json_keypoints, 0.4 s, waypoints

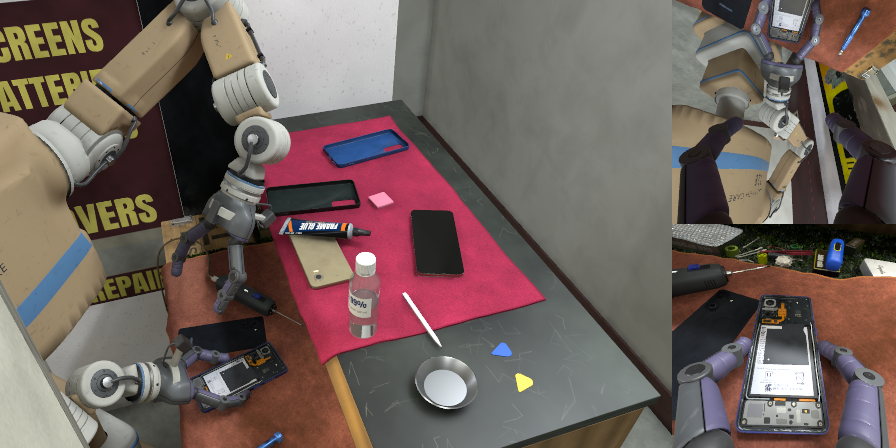R 305 221 14, 43 73 -53, 86 -51 0, 71, tips 0 -43 146, 0 44 147. L 283 212 236, -18 -59 -79, 96 -29 0, 90, tips 0 54 146, 0 -53 147. Camera 738 -224 846, -35 68 -64, 89 46 0
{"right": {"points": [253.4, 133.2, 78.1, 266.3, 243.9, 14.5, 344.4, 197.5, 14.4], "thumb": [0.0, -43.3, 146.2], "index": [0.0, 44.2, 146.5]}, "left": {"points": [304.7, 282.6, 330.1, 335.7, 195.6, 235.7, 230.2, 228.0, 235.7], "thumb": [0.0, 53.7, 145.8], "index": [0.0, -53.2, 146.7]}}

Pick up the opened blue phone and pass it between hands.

{"right": {"points": [253.1, 132.8, 90.4, 272.5, 239.7, 26.9, 337.8, 200.8, 26.8], "thumb": [0.0, -36.0, 145.8], "index": [0.0, 32.0, 145.6]}, "left": {"points": [304.5, 282.5, 330.3, 335.7, 195.4, 235.9, 230.0, 227.9, 235.8], "thumb": [0.0, 53.8, 145.7], "index": [0.0, -53.5, 146.3]}}
